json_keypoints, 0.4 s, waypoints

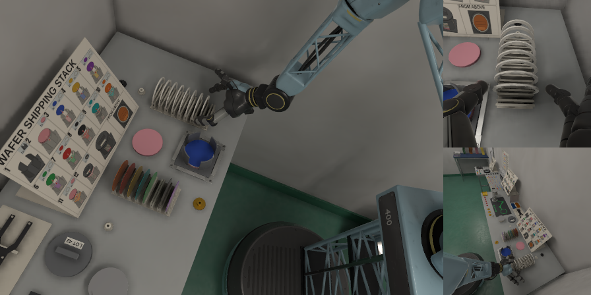R 571 -464 86, 68 -18 -71, -25 -97 0, 112, tips 0 -68 175, 30 125 157, 0 67 178, -30 124 157. Camera 640 159 1008, -13 -45 -88, -98 -9 19
{"arm": {"points": [490.0, -442.9, 171.2, 588.0, -400.8, 85.4, 554.9, -528.1, 85.9], "thumb": [0.0, -68.3, 175.4], "index": [30.3, 124.8, 156.8], "middle": [0.0, 66.5, 178.0], "ring": [-30.3, 124.4, 157.0]}}

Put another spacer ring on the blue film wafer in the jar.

{"arm": {"points": [489.3, -442.4, 149.7, 587.3, -399.9, 63.9, 554.2, -527.9, 64.6], "thumb": [0.0, -68.1, 175.3], "index": [30.3, 124.7, 156.9], "middle": [0.0, 66.8, 178.0], "ring": [-30.3, 124.6, 156.8]}}
